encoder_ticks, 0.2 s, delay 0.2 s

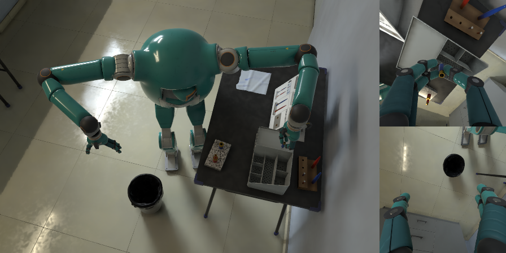R joints 4 95 15 131 89 -83 -47, 335 -381 830, 0 0 -100, 0 100 0, 126, tips 0 -75 146, 12 74 147, -12 74 147. L joints 84 105 -56 106 -76 88 32, 441 443 934, 0 0 -100, 99 12 0, 8, tips 0 10 145, 12 -18 147, -12 -13 146. Torso joints 397. Base. Camera 1070 -5 2178, -52 3 -85, 9 100 -2
2091,3132,2220,3537,3065,1109,1519,126,0,-75,146,12,74,147,-12,74,147,3000,3246,1416,3251,1187,3048,2410,8,0,10,145,12,-18,147,-12,-13,146,397,0,0,2048

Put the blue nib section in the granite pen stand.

2091,3131,2220,3537,3065,1109,1519,126,0,-75,146,12,74,147,-12,74,147,3003,3222,1446,3438,1178,3029,2578,0,0,5,144,12,-18,147,-12,-6,143,397,0,0,2048
